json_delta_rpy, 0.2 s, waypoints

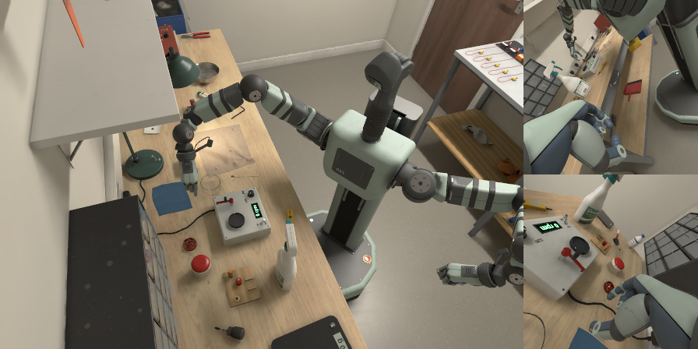R 520 -391 125, -1 -1 -100, 66 75 -1, 26, tips 13 12 105, 13 65 105, 5 37 62, -8 34 55. L 249 429 115, -1 0 -100, -34 94 0, 6, tips 14 -26 90, 15 -53 92, 5 -36 63, -9 -34 56. Base. Camera 924 238 1115, -48 -39 -79, -65 76 2

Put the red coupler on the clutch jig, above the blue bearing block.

{"right": {"position": {"x": 22.9, "y": 46.7, "z": 3.3}, "rotation": {"roll": 0.0, "pitch": -0.3, "yaw": -2.8}, "grip": 0.30, "thumb": {"thumb_x": 0.0, "thumb_y": 1.9, "thumb_z": -0.5}, "index": {"index_x": 0.0, "index_y": -3.4, "index_z": -0.4}, "middle": {"middle_x": 0.0, "middle_y": -0.3, "middle_z": 0.1}, "ring": {"ring_x": -1.0, "ring_y": 0.0, "ring_z": 0.0}}, "left": {"position": {"x": 0.0, "y": 0.1, "z": 0.0}, "grip": 0.07, "thumb": {"thumb_x": -0.4, "thumb_y": 0.0, "thumb_z": 0.3}, "index": {"index_x": -0.5, "index_y": 0.3, "index_z": -0.1}, "middle": {"middle_x": 0.0, "middle_y": 0.0, "middle_z": -0.6}, "ring": {"ring_x": 0.0, "ring_y": 0.0, "ring_z": 0.1}}, "base": {"forward": -0.1, "left": -0.1, "turn_left": 0.0}}
